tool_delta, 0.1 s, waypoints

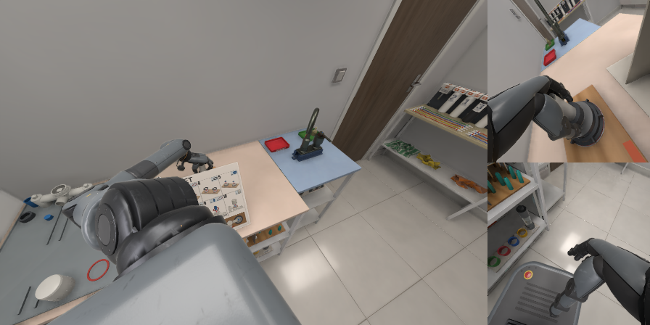R 152 986 -51, -52 85 8, 78 43 46, 96, tips 17 -13 122, 29 106 123, 6 107 125, -18 107 121. L -212 657 570, 1 100 0, -85 1 -52, 47, tips 17 -14 124, 26 -77 124, 6 -77 124, -13 -40 66. Base. Head 54 46. Camera 1564, 0 72 70, 100 0 0

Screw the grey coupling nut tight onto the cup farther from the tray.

R500500500500500500500t500500500i500500500m500500500r500500500 L500500500500500508483t501494500i500501500m500501500r500500499 B500500500 E499500
